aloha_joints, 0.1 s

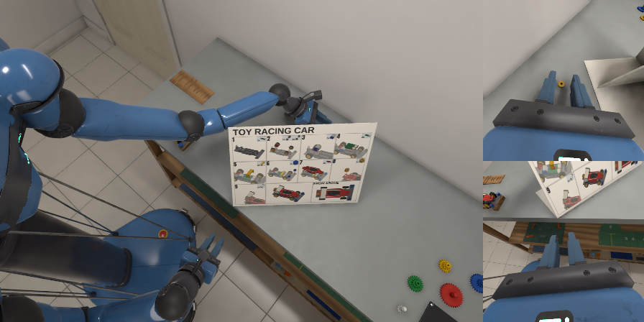R joints -8 -14 138 40 -84 139, 399 -24 99, 41 71 -58, 87 -50 0, 20. L joints 21 42 51 43 -53 125, 804 370 49, 78 -27 -56, -33 -94 0, 30. Torso joints 557. Base. Camera 481 -200 1002, 1 43 -90, 100 -6 -2
[0.373, 0.734, 0.882, 0.745, -0.920, 2.187, 0.32, -0.147, -0.250, 2.417, 0.698, -1.471, 2.431, 0.22, 0.557, 0.000, 0.000, 0.000]

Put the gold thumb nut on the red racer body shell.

[0.369, 0.744, 0.849, 0.754, -0.901, 2.172, 0.32, -0.146, -0.250, 2.416, 0.698, -1.471, 2.430, 0.22, 0.557, 0.000, 0.000, 0.000]
